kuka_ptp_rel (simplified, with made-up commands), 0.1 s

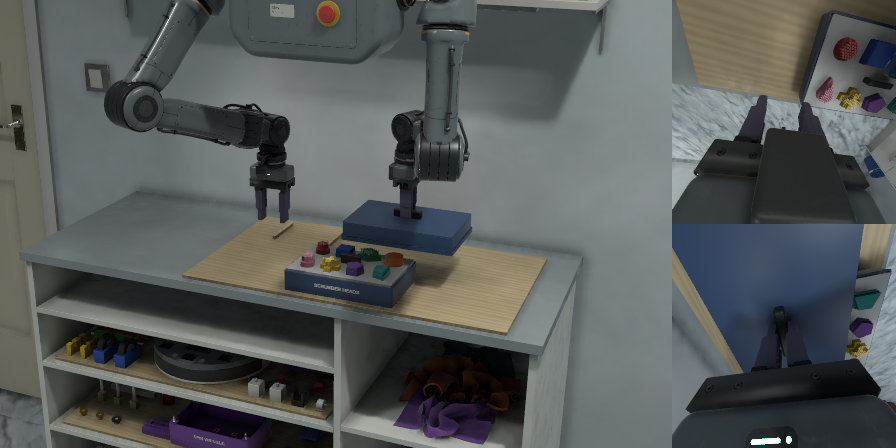R joints -12 3 -17 103 -49 -91 -23, 300 -100 170, 0 -1 -100, -100 0 0, 14. L joints -43 18 -22 124 8 -78 20, 149 183 169, 0 -1 -100, 0 -100 1, 47. Torso joints 750. Base. Camera -1766 -760 928, 87 36 -34, 38 -92 1

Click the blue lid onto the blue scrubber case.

R: PTP_REL {A1 -0.46, A2 1.53, A3 -4.13, A4 0.85, A5 1.23, A6 0.20, A7 3.12}
R: GRIP(0.0)
L: PTP_REL {A1 -1.56, A2 -7.14, A3 8.64, A4 0.25, A5 -5.97, A6 0.49, A7 -5.25}
